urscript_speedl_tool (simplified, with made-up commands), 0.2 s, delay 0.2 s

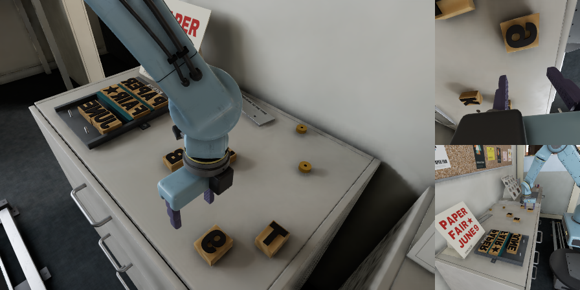R -11 374 277, 0 100 -1, -72 -1 -69, 61. Base. Camera 434, 2 67 74, 100 -2 0

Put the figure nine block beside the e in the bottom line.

speedl(in_tool([0.047, 0.003, 0.021, 0.00, 0.00, 0.00]), a=5)
rq_move(41)
set_base([0.000, 0.000, 0.00])
